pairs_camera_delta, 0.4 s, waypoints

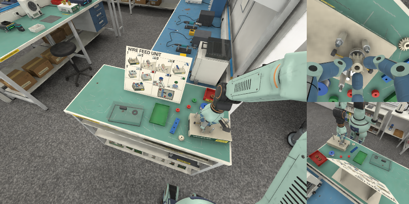R 272 112 656, -1 57 82, -98 -15 9, 21, tips 0 -18 146, 16 9 146, -16 9 146. Base. Camera 1525, 0 -58 -82

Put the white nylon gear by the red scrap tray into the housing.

position x=+0 y=+5 z=+8 grip=-15 thumb thumb_x=+0 thumb_y=+5 thumb_z=-2 index index_x=-10 index_y=-5 index_z=-5 middle middle_x=+11 middle_y=-5 middle_z=-5
